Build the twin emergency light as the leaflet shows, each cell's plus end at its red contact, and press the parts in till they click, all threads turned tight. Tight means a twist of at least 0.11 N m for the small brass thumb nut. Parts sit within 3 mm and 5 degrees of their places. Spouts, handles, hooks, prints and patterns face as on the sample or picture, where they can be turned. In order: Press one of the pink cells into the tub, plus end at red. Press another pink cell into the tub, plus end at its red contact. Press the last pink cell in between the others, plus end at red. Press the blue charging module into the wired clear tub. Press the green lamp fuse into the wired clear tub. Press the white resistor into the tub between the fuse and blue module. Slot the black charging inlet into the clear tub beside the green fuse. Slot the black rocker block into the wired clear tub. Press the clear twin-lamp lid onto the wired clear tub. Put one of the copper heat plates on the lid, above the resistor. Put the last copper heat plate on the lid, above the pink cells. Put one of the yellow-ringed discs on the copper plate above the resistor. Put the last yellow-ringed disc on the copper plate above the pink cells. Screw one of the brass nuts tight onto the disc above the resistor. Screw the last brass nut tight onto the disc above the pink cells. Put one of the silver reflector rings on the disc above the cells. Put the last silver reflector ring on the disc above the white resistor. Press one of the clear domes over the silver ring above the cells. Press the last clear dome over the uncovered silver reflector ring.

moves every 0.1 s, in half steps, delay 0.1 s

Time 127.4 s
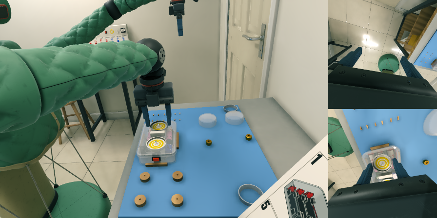C528 R486585383500600500600500494056e424512274 L516538507500600500496500400110e420502588

R510466493500488500473
R533470485500464500500e511504509
R564486472500440500500e518516510
R596500459500422500500e529528516
R615514449500414500500e536540518
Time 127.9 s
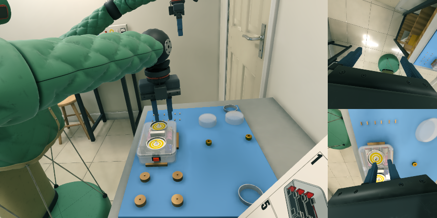C528 R493580380500600500598500517029e425512274 L516538507500600500496500400110e420502588

R622530445500410500500e543548522
R606536452500416500500e542546524
R577530465499432499500e535536522
R544518480500454497500
R517510492500476497500
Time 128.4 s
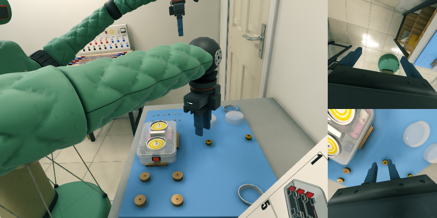C528 R520587369499600500563501577029e432521278 L516538507500600500496500400110e420503588

R503506497
hold
hold
hold
R497514500
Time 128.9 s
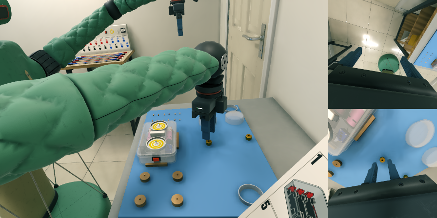C528 R523589368500600500555500584029e433523278 L516538507500600500496500400110e420503588

R494528500
R494534500
R497528500
R499518499
R499506499500500500471
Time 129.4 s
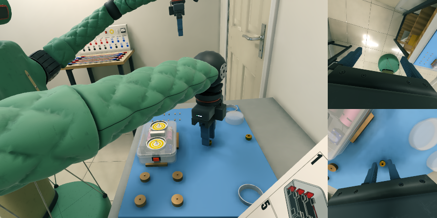C528 R522595368500600500555500584029e434526278 L516538507500600500496500400110e420503588

hold
R497498500
hold
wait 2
R492480497500494500500
R482460495500482500500e497490500
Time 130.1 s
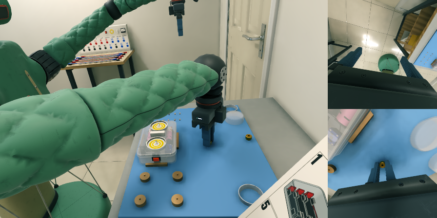C528 R522596368500600500555500584016e434526278 L516538507500600500496500400110e420503588

R454432492500456500500e478482482
R425420485500430500500e461480468
R400434479500416500500e448492453
R389462476501412501500e445508450
R386486476500410503500e443518449
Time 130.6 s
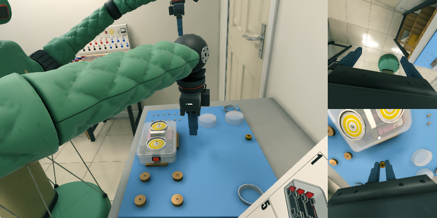C528 R506581365501600500507500600016e421522267 L516537507500600500496500400110e420502588

R392496479500410503500e446522452
R417502485499426501500e463520466
R442504489500442500500e475520477
R470502495500468500500e493512493
hold
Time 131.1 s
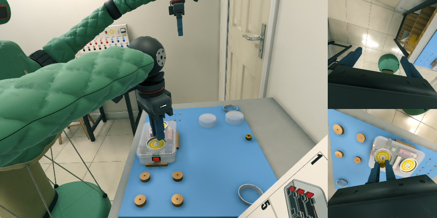C528 R485581361501600500445500584016e411526258 L516537507500600500496500400110e420502588

hold
hold
R497498500500500500500
hold
hold
hold
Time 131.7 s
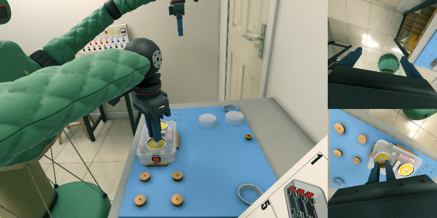C528 R485581361500600500444500583016e411526258 L516538507500600500496500400110e420502588

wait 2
R497500500
R497504500
R497506500
R497508500
R497508500
R497510500
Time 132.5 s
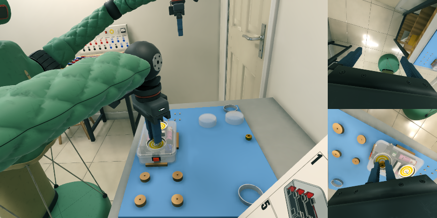C528 R484584361500600500444500583016e411527258 L516538507500600500496500400110e420502588

hold
R499502499
hold
hold
R499498499500544500500
R499498499500590500500e506492506
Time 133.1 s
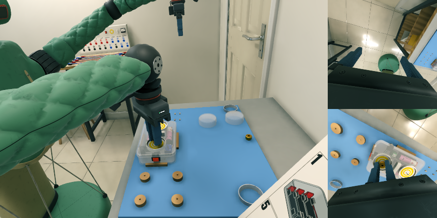C528 R484584361500600500452500588016e411528258 L516538507500600500496500400110e420502588

R499498499500616500500
R499498499500616500500e504488504
R499498499500618500500
R500498500500618500500e507486507
R499498501500618500500
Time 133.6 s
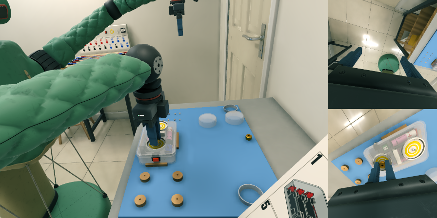C528 R484585361499600500540500592016e410525258 L516538507500600500496500400110e420502588

R497498500499616499500e507484510
R499498499499616499500
R499498499500616500500e505486509
R499498499500616500500
R499498499500616500500e507488507
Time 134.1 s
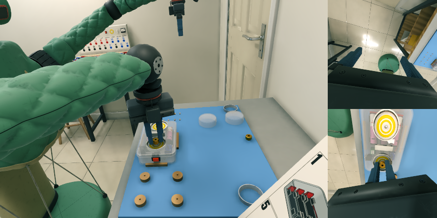C528 R485585361500600500599500514016e410521259 L516538507500600500496500400110e420503588

R499498499500616500500
R499498499499616499500e507484510
R499498499500616500500
R499498499500614500500e507484510
R499498499500614500500
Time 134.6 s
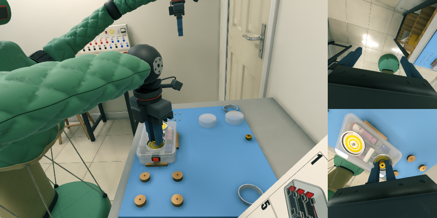C528 R485585361500600500564500423016e409518260 L516538507500600500496500400110e420503588

R499498499500614500500e508482512
R499498499500614500500
R499498499500618500500e507480513
R499498499500616500500
R497498500500616500500
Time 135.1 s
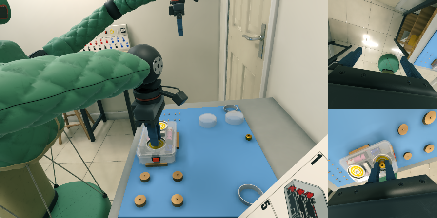C528 R485585361500600500468500405016e408513261 L516538507500600500496500400110e420503588

R497498500500616500500e508484512
R497498500500614500500
R497498500500616500500e507478513
R497498500500616500510
R497498500500596500508
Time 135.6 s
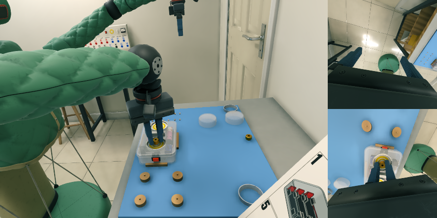C528 R485585361500600500401500488016e407507263 L516538507500600500496500400110e420502588

R497498500500560500500e508490512
R497498500500530500500
R499496499500512500500
hold
hold
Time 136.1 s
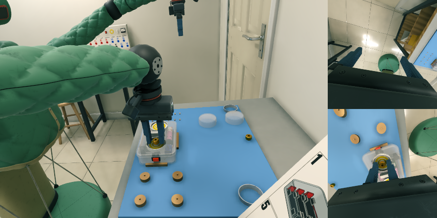C528 R485585361500600500401500517024e407505263 L516538507500600500496500400110e420503588

R497498500
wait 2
R499498501500492500500
R499498501500454500500
R499498501500414500500e514518500
R499498499500392500500
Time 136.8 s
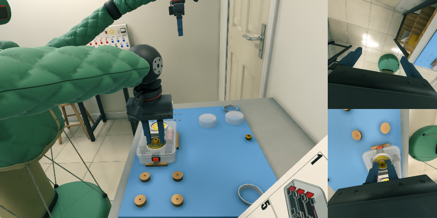C528 R485585361500600500401500487024e408507263 L516538507500600500496500400110e420503588

R499496499500384500500e513522499
R499498499500384500500
R497498500500386500500e513522499
R497498500500386500500
R497498500500386500500e513522499
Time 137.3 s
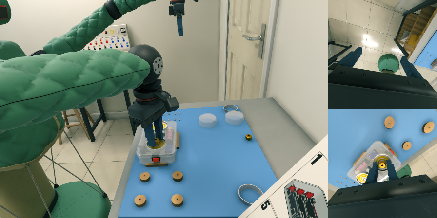C528 R485585361500600500458500409024e408512261 L516537507500600500496500400110e420503588

R497498500500384500500e511520500
R497496500500386500500
R497498500500386500500e511518500
R500498500500384500500
R500498500500384500500e511518500
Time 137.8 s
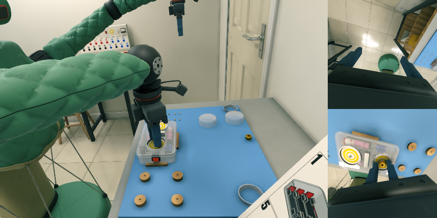C528 R484585361500600499547499412024e409516260 L516537507500600500496500400110e420503588

R497498500501384501500
R497496500500386500500e510516502
R497496500500386500500
R497498500500384500500e511514503
R499498499500382500500
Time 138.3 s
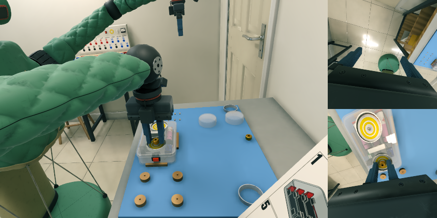C528 R484585361500600500600500504024e410521259 L516538507500600500496500400110e420503588

R500498500500384500500e513518502
R499498501500386500500
R497496500500384500500e510514502
R497498500500384500500
R499496499500384500500e510512505
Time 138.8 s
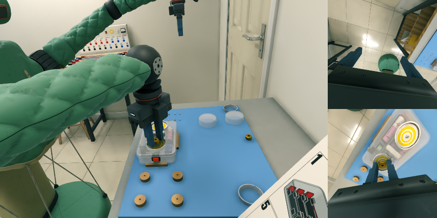C528 R484585361500600500558500582024e410524258 L516538507500600500496500400110e420502588

R497498500500386500500
R497498500500386500500e510510505
R497498500500384500486
R500496500500406500500
R499498499500438500500
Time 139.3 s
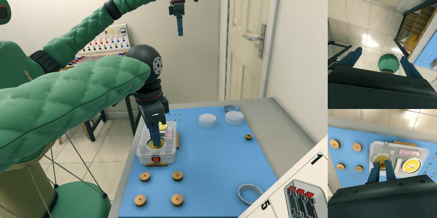C528 R484585361500600500456500590017e411527258 L516538507500600500496500400110e420503588

R499498499500498500500e510498507
R497498500500560500493e507490507
R497498500500602500500
R497498500500614500500
R499498499500616500500e508490509
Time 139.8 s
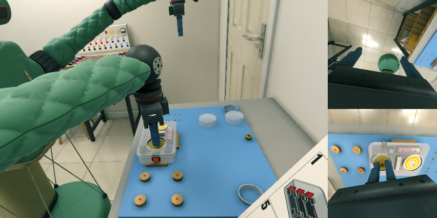C528 R485585361500600500502500600017e410526258 L516538507500600500496500400110e420503588

R499498499500616500500
R499498499500616500500e507486507
R499498499500616500500
R499498499500616500500e507488507
R499498499500614500500
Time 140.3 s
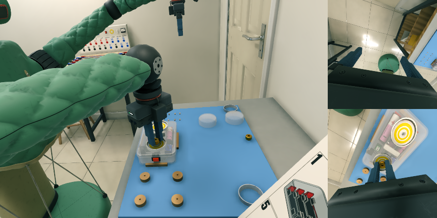C528 R485585361500600500586500550017e410523259 L516538507500600500496500400110e420502588

R499498499500616500500e505484509
R499498499500616500500
R499498499500616500500e507484510
R499498499500616500500
R497498500500616500500e507484510
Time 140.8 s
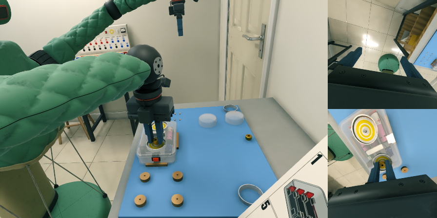C528 R485585361500600500592500461017e409520259 L516538507500600500496500400110e420503588

R497498500500614500500
R497498500500616500500e507484510
R497498500500616500500
R497498500500616500500e507484510
R497498500500618500500
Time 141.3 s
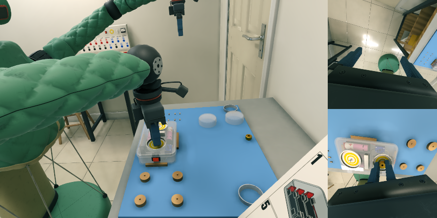C528 R485585361500600500507500400017e409515260 L516538507500600500496500400110e420503588

R497498500500618500500e508482512
R497498500500616500500
R497498500500616500500e508482512
R497498500500614500500
R497498500500614500500e507480513
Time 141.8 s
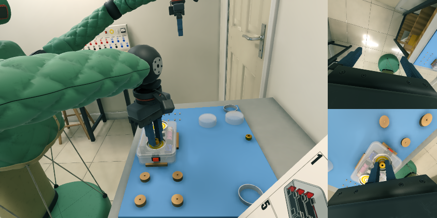C528 R485585361500600500425500434017e408511261 L516538507500600500496500400110e420502588

R497498500500618500500
R497498500500604500510e507480513
R497498500500574500507
R497498500500544500500
hold
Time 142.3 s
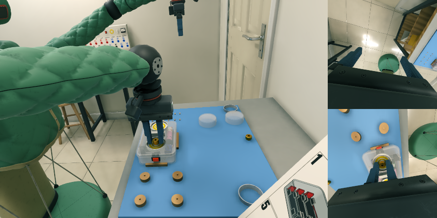C528 R484585361500600500401500512026e407506263 L516538507500600500496500400110e420502588

hold
R500498500500500500500
hold
hold
hold
R497496500500454500500
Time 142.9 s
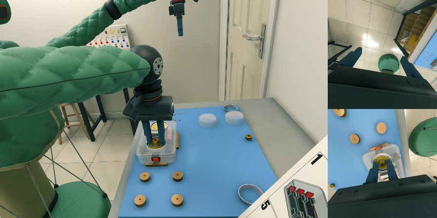C528 R485585361500600500401500517024e407505263 L516538507500600500496500400110e420502588

R497496500500410500500e511520497
R499498499500388500500
R499498499500386500500e511522497
R497498500500384500500
R497496500500386500500e510518499
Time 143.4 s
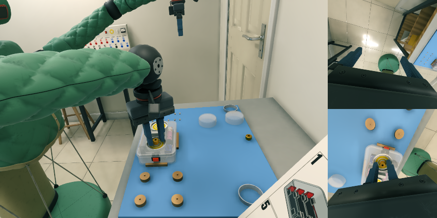C528 R485585361500600500420500440024e408511262 L516538507500600500496500400110e420503588

R497498500500386500500
R499498499500386500500e511520500
R499498499500386500500
R499496499500384500500e511518500
R497498500501384501500
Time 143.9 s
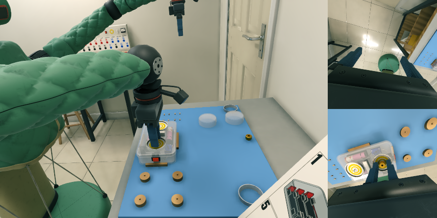C528 R485585361500600499498499400024e409514261 L516538507500600500496500400110e420503588

R499496501500382500500e511518500
R497500500500384500500
R497498500500384500500e510514502
R497498500500386500500
R499496501500386500500e513518502
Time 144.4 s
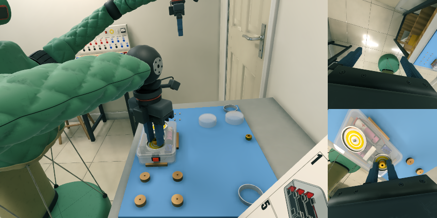C528 R485585361500600500589500455024e409519259 L516538507500600500496500400110e420503588

R499498499500384500500e511520500
R500496500500382500500
R497498500501386501500e511516503
R497498500501384501500
R497496500500386500500e510516502
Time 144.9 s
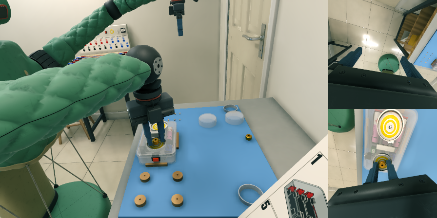C528 R485585361500600500585500552024e410523259 L516538507500600500496500400110e420503588

R497498500500384500500e511512503
R499498501500384500500
R500498500500384500500e511514503
R499498499500382500500
R499496499500384500487e510516502
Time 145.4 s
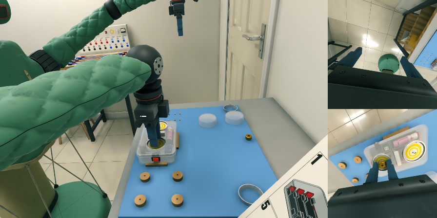C528 R485585361500600500501500600024e411526258 L516538507500600500496500400110e420503588

R497496500500406500500
R497498500500438500500
R497498500500496500500e507500504
R497498500500560500500e506492506
R497498500500602500493
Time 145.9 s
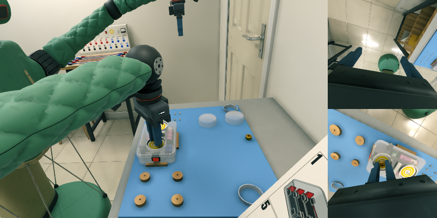C528 R485585361500600500455500590017e411527258 L516538507500600500496500400110e420503588

R497498500500614500500e507492507
R497498500500616500500
R497498500500616500500e507488507
R497498500500616500500
R497498500500616500500e506488506
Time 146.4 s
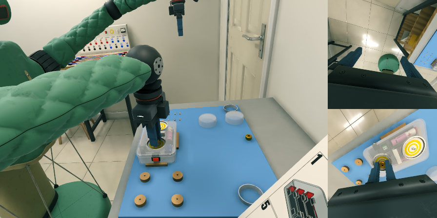C528 R485585361500600500551500586017e410524258 L516537507500600500496500400110e420502588

R497498500500616500500
R497498500500618500500e507486510
R497498500500616500500
R499498501500616500500e507482510
R499498501500616500500
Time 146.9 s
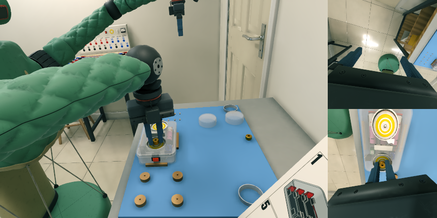C528 R485585361500600500600500501017e409520259 L516538507500600500496500400110e420503588

R499498501500614500500
R499498499500616500500e508490509
R499498499500616500500
R499498499500616500500e507484510
R500498500500616500500
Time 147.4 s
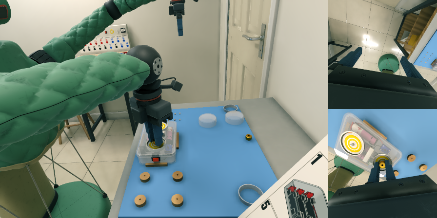C528 R484585361500600500555500416017e409517260 L516538507500600500496500400110e420503588

R500498500500618500500e508482512
R497498500500614500500
R497498500500616500500e507484510
R499498499500614500500
R499498499500616500500e507480513
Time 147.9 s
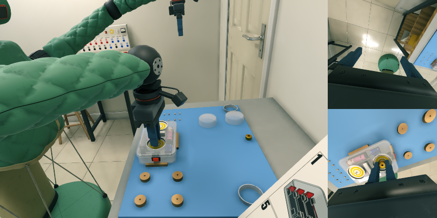C528 R485585361500600500466500406017e408513261 L516538507500600500496500400110e420502588

R499498499500616500500
R499498499500616500500e507478513
R499498499500618500500
R497498500500604500510
R499498499500576500507e508488512
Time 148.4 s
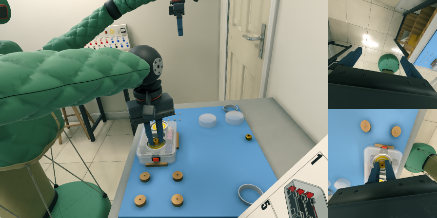C528 R485585361500600500401500489017e408507263 L516538507500600500496500400110e420502588

R499498499500544500500
R497496500500518500500
hold
hold
hold
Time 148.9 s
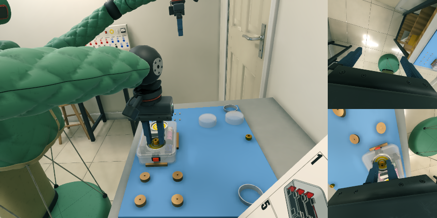C528 R484585361500600500401500517024e407506263 L516538507500600500496500400110e420502588

hold
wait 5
R499498501500456500500
R499498501500410500500e514520500
R497498500500388500500
R499496499500384500500e511522497
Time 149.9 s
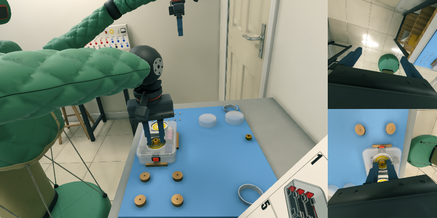C528 R485585361500600500403500478024e408507263 L516538507500600500496500400110e420503588

R497496500500384500500
R497496500501386499500e511520500
R497498500501384499500
R499498499500386500500e511518500
R499498499500384500500
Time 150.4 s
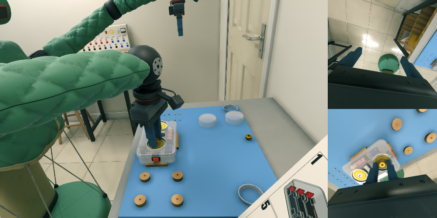C528 R484585361500600500478500402024e408514261 L516538507500600500496500400110e420503588

R499498501500386500500e514516503
R497498500500386500500
R497496500500386500500
R497498500501384499500e511522500
R499498499501384499500
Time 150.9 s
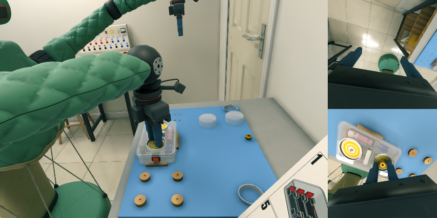C528 R484585361500600500572500430024e409518260 L516538507500600500496500400110e420503588

R499498499500386500500e511514503
R497498500500386500500
R499496501500386500500e511514503
R499498501500382500500
R499498501500382500500e514512506
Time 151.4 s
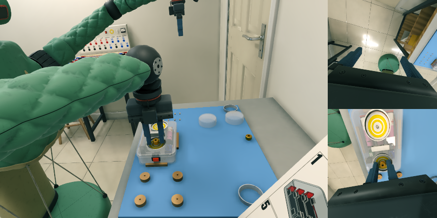C528 R484585361500600500599500514024e410521259 L516538507500600500496500400110e420503588

R497498500500386500500
R499496499500384500500
R499498499500382500500e511516503
R499498499500384500500
R497496500500386500500e511510506
